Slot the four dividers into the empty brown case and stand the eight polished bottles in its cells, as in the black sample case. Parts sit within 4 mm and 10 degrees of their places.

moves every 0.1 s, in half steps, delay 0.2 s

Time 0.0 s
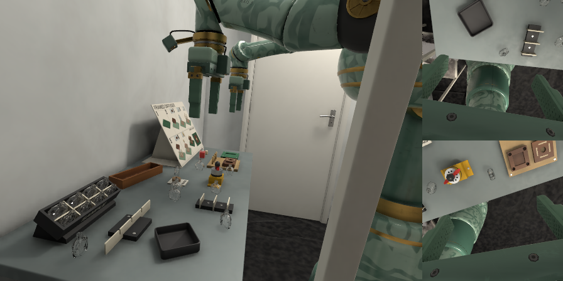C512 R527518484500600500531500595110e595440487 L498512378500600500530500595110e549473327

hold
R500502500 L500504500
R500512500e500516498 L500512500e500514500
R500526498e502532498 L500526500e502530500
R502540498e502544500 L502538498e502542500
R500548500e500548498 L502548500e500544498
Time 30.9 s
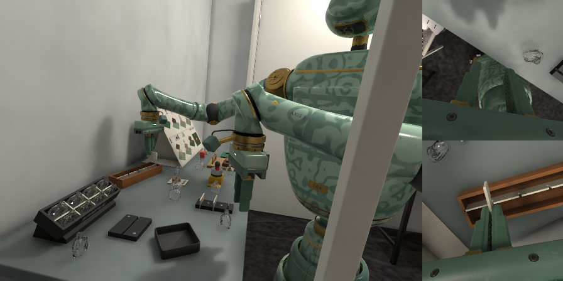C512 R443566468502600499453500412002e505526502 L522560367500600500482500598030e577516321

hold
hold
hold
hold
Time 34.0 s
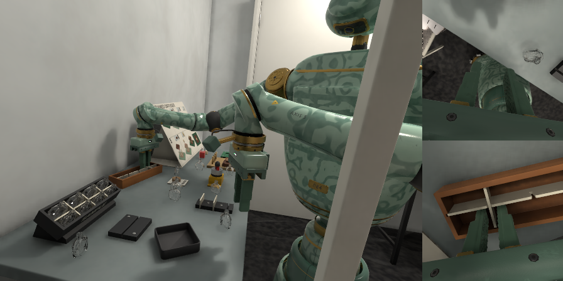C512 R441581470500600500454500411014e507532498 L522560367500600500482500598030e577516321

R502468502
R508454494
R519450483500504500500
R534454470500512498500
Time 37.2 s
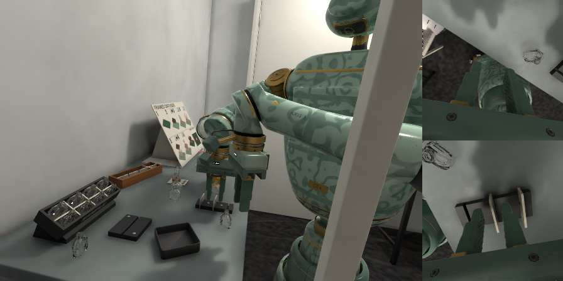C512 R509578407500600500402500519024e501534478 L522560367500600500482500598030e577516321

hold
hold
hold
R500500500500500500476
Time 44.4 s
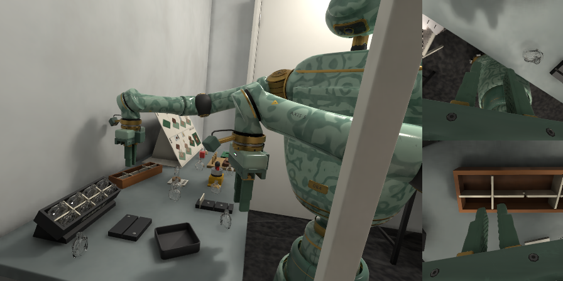C512 R438568444499600500511500599024e494515489 L522560367500600500482500598030e577516321

R543488480500414498500
R541492482500414498500
R539492482500414498500
R539494484500416500500
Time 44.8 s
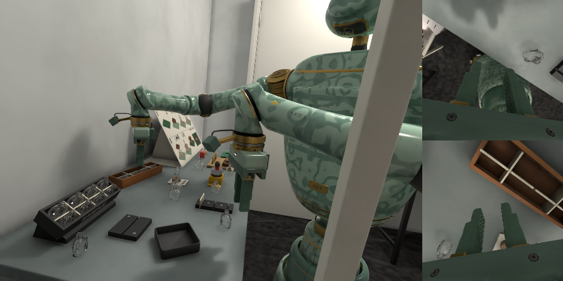C512 R446565440500600500459500591024e495515492 L522560367500600500482500598030e577516321

R537494484500416500500
R537494484500414500500
R537494484500414498500e506514498
R537496486500414498500
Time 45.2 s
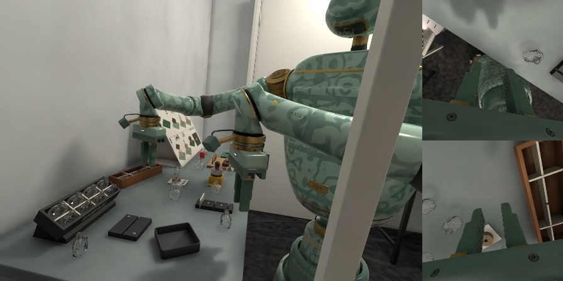C512 R454564436499600500410499543024e497517494 L522560367500600500482500598030e577516321

R535498486500414500500
R535498484500414500500
R535498484500414500500
R535498484500414500500
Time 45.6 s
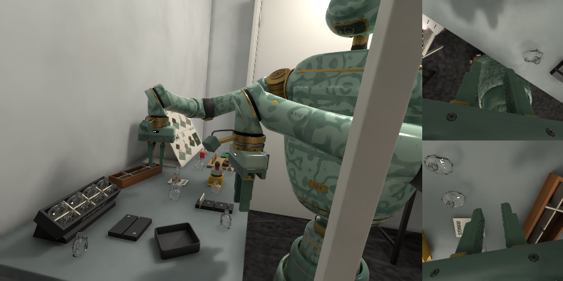C512 R461563434499600500401499489024e498519495 L522560367500600500482500598030e577516321

R535498486500414500500e504518492
R535498486500414500500e507522490
R535500486500414500500
R535500484500414500500
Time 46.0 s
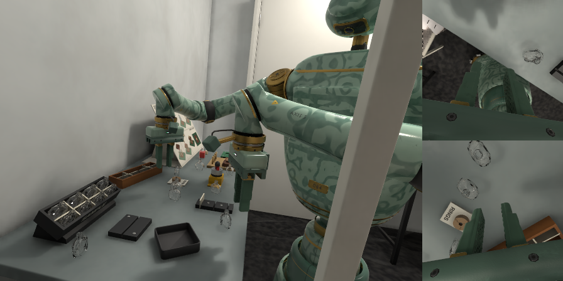C512 R468563430500600500426500432024e499522494 L522560368500600500482500598030e577516321

R537500484500414500500
R537500484500414500500e507520488
R537502486500416500500e509524486
R537504484500414500500e509524484
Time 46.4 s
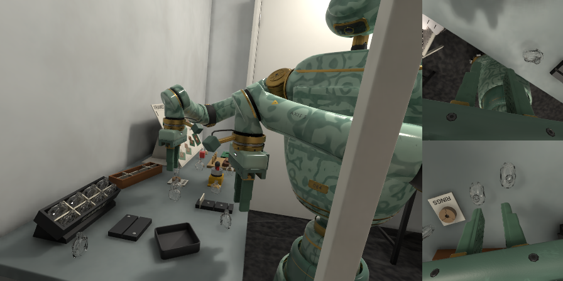C512 R475563427500600500481500402024e500525493 L522560367500600500482500598030e577516321

R537504484502414500500e505514488
R539504482500416500500e501508490
R541504482500416500500e498504492
R543506482500416500500e500506492
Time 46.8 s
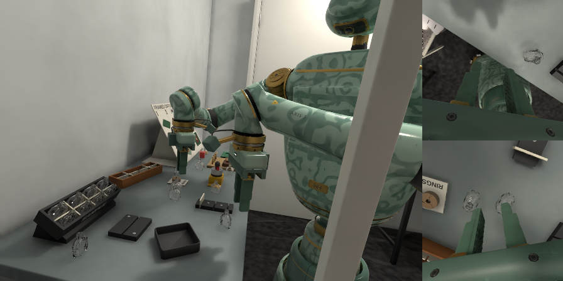C512 R483564424500600500542500409024e502530490 L522560367500600500482500598030e577516321

R545508480500416500500e505512486
R549514478500422500500e503512486
R549518478500430500500
R541522482500448498500
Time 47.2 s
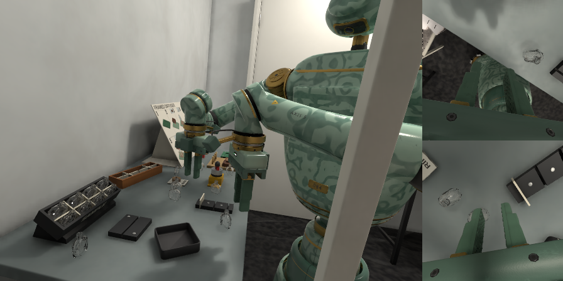C512 R492566420500600500586500450024e502531488 L522560367500600500482500598030e577516321

R531528488500470498500
R518526493500486500500
R510512497
hold
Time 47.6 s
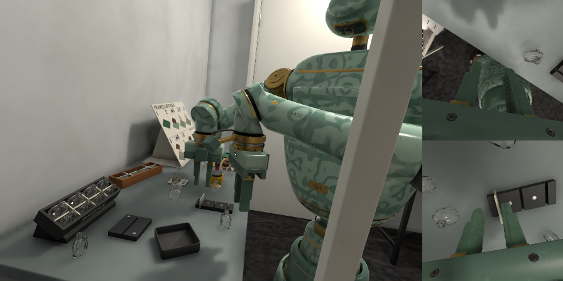C512 R500572416500600501598500481024e505537484 L522560367500600500482500598030e577516321

hold
hold
R500516498
R500530496498500500500
R500538496
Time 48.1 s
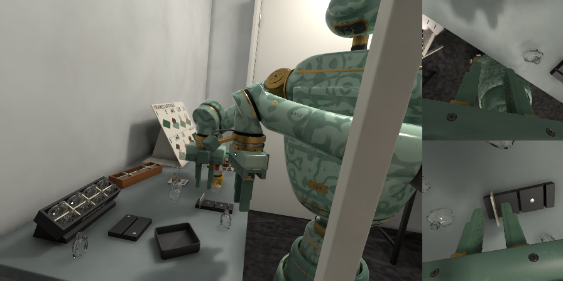C512 R500572416500600500598500481024e505537484 L522560367500600500482500598030e577516321

R500534498
R500524500
R502514500
R502506500
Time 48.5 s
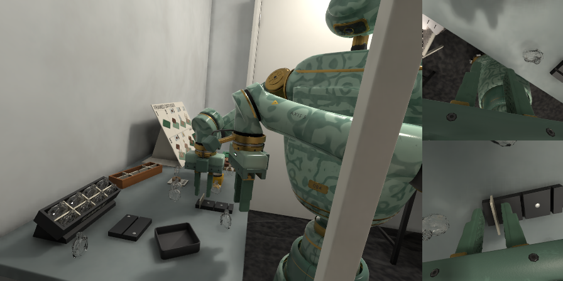C512 R500580415500600500598500481024e510544484 L522560367500600500482500598030e577516321

hold
hold
R500500500500500500476
hold
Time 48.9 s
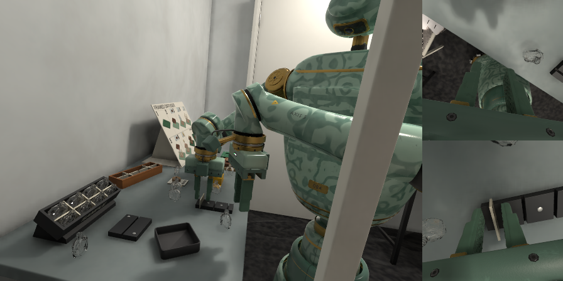C512 R500581415500600500598500481024e511544484 L522560367500600500482500598030e577516321

hold
hold
R500486502 L498496508500498500500
R500466502 L493490524500496500500
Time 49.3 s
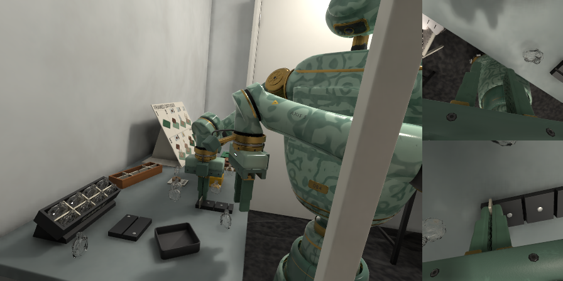C512 R500581415500600500598500481002e511544484 L522560367500600500482500598030e577516321

R494448506500508500500e470464502 L488490543500492500500
R483440511500520500500e466454508 L483498563500486500500
R473442519500536500500e465448516 L478512571500482500500
R465450526500558498500e471446525 L479528567500480500500
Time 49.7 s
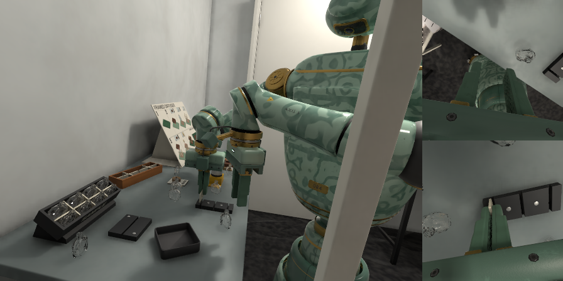C512 R499575415500600499598500479002e507540484 L520559372500600500479500598030e574514324

R461460528500574498500e477450529 L485540549500484500500
R461470528500580500500e484456529 L492540530
R463478526502580500500e489462525 L499530512
R463480526502582500500e491466524 L500514504
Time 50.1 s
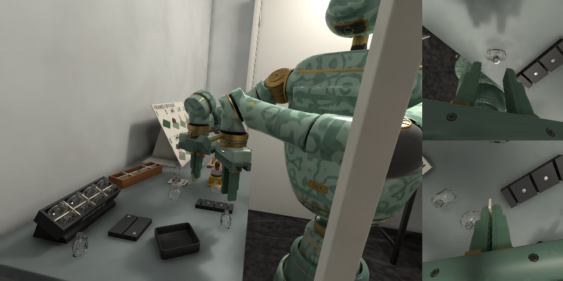C512 R492564420500600499582499443002e501529489 L516564385501600500467501594030e568516335

R465484524500584500500
R467486524500586500500 L500500500
R467488524500586500500
R467490524500586500500
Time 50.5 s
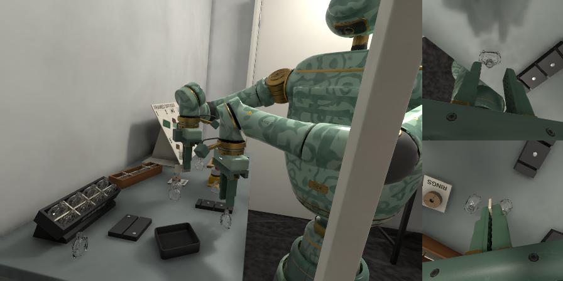C512 R485560426500600500536500407002e499522494 L515568387500600500466500594030e568519337

R469492522500584500500
R467492522500586500500
R467494522500586500500
R469494522502586500500
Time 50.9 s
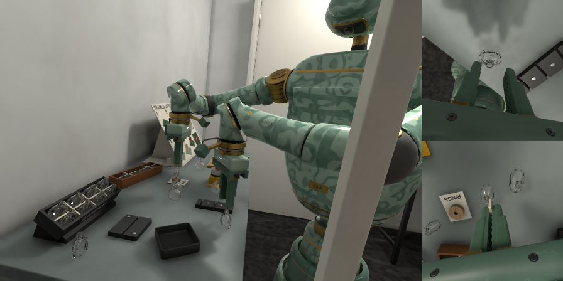C512 R477558431500600500467500405002e498514499 L515568387500600500466500594030e568519337

R469494522502584500500e501488510
R469496522500586500500
R469498522500586502500
R469498522500586502500
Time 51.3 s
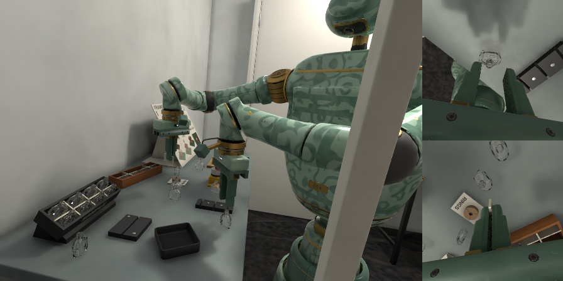C512 R470557436500600500418500443002e498511501 L515568387500600500466500594030e568519337

R469498522500586500500
R469500522500586500500
R469500522500586500500
R469502522500586500500
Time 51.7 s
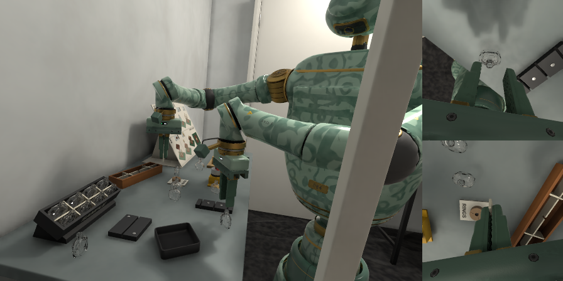C512 R464557440500600500400500495002e498509503 L515568387500600500466500594030e568519337

R469502522500586500500
R467504524500584502500
R465504524500584502500
R467506524500586500500
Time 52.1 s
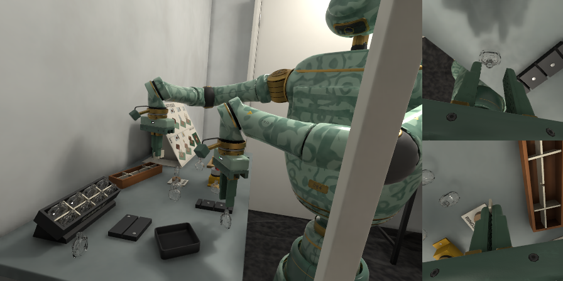C512 R457558444501600500416500555002e498507503 L515568387500600500466500594030e568519337

R465508524500584500500
R463510524500584502500
R463512526500584502500
R461516528500582502500
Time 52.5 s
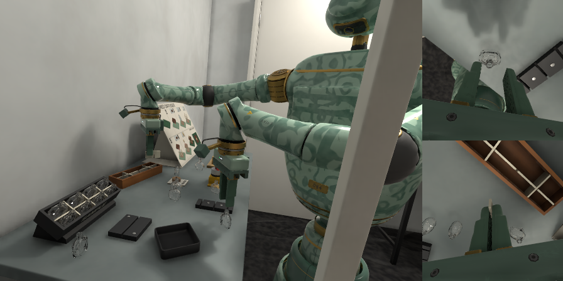C512 R449559450501600500464500593002e497506503 L515568387500600500466500594030e568519337

R460522530500574502500
R461530528500566502500
R467536524500550502500
R477540517500528502500
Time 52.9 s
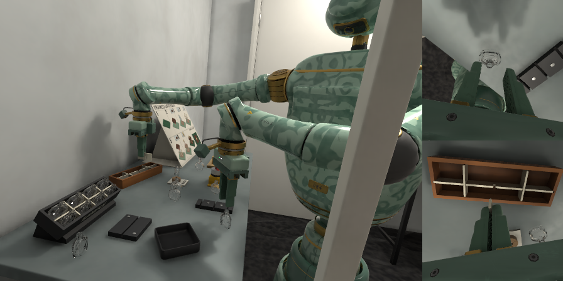C512 R440564456500600500528500596002e496507500 L515568387500600500466500594030e568519337

R488532509500512502500
hold
hold
hold
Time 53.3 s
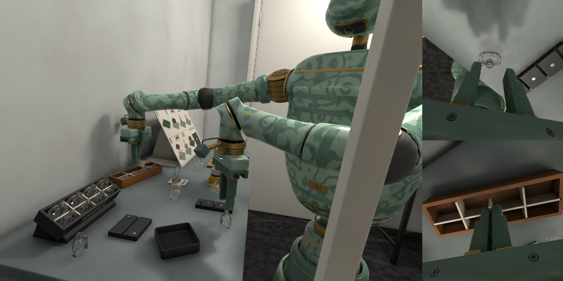C512 R436571459500600500546500589002e496509498 L515568387500600500466500594030e568519337

hold
R500506500500500498500 L504510498
R500510498 L506520494500498500500
R500512496 L504528494
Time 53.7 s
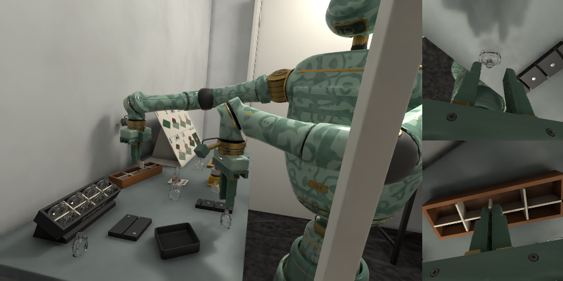C512 R436571459499600500546500589002e496509498 L515568387500600500466500594030e568519337

R500510498 L504526498500500500494
R502510500 L502520500
R502510500 L500514500
R500512500
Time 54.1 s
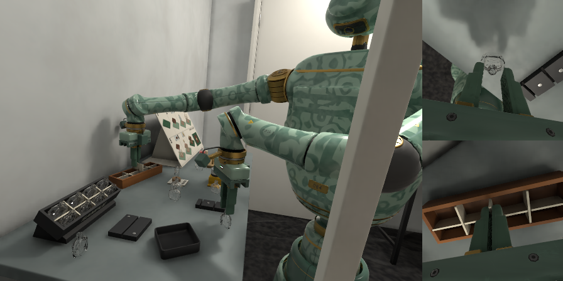C512 R435574459500600500546500589002e496510497 L516573386500600500466500594024e569522337

R500514500
R502514500
R502512500
R500508500
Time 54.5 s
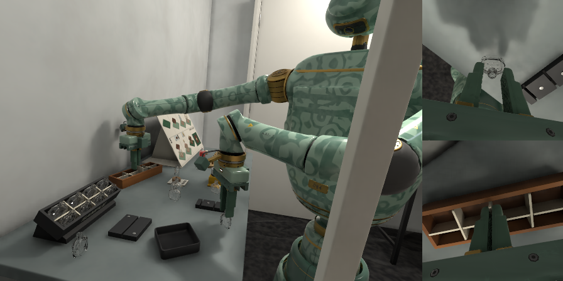C512 R435577459500600500546500589002e496511496 L516575386500600500466500594024e570523337

hold
hold
hold
hold
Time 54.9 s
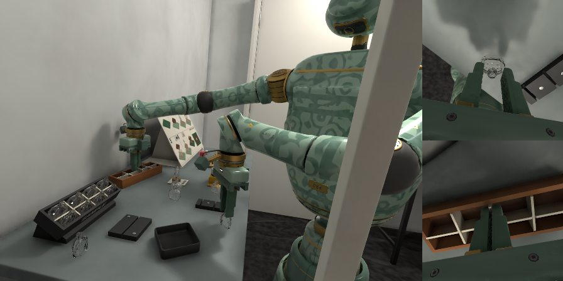C512 R435579459500600500546500589002e496512496 L516575386500600500466500594024e570523337

hold
L502498500
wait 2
L502500500
hold
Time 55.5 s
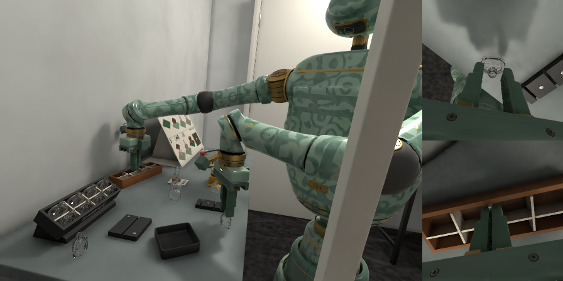C512 R435578459500600500546500589002e496512496 L516575386500600500466500594024e570523337

R502500500
R502504500
R502510502
R500510500
